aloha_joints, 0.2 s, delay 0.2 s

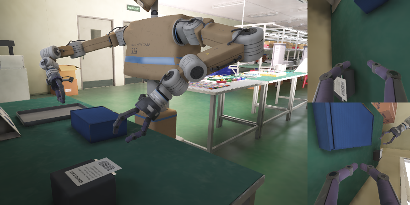R joints 71 32 -77 70 -52 26 43, 484 -92 946, 5 80 -60, 6 59 80, 3, tips 0 -10 146, 0 10 146. L joints 49 75 -74 110 -24 -11 97, 450 339 898, 60 -38 -70, -75 4 -66, 42, tips 0 29 146, 0 -29 147. Torso joints 533. Base. Camera 815 895 1159, -65 -73 -23, -75 66 1
[0.862, 1.308, -1.292, 1.921, -0.414, -0.194, 1.698, 0.33, 0.000, 0.029, 0.146, 0.000, -0.029, 0.147, 1.245, 0.562, -1.348, 1.219, -0.914, 0.452, 0.753, 0.03, 0.000, -0.010, 0.146, 0.000, 0.010, 0.146, 0.533, 0.000, 0.000, 0.000]

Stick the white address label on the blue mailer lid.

[0.797, 1.278, -1.291, 1.713, -0.231, -0.296, 1.482, 0.33, 0.000, 0.030, 0.146, 0.000, -0.028, 0.147, 1.245, 0.562, -1.348, 1.219, -0.914, 0.452, 0.753, 0.03, 0.000, -0.010, 0.146, 0.000, 0.010, 0.146, 0.533, 0.000, 0.000, 0.000]
